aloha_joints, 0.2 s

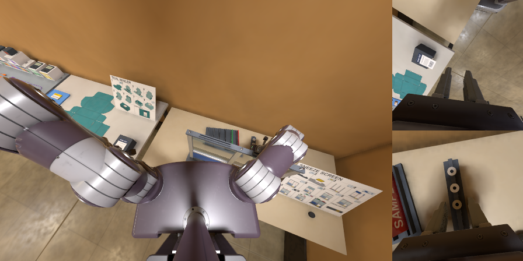R joints 49 87 28 64 147 26 1, 375 -470 783, 44 -14 -89, -30 -95 0, 44. L joints 54 -6 41 136 68 -6 -32, 172 382 1130, 3 22 -98, -100 -1 -4, 28. Torso joints 917. Base. Head 0 62. Camera 6 -1 1774, 47 0 -88, 0 -100 0
[0.951, -0.112, 0.714, 2.379, 1.195, -0.108, -0.567, 0.30, 0.855, 1.514, 0.484, 1.118, 2.568, 0.456, 0.026, 0.47, 0.917, 0.000, 0.000, 0.000, -0.001, 1.081]

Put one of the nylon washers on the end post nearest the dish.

[0.950, -0.113, 0.716, 2.378, 1.195, -0.108, -0.566, 0.30, 0.843, 1.586, 0.447, 1.051, 2.553, 0.431, 0.056, 0.47, 0.917, 0.000, 0.000, 0.000, 0.001, 1.079]
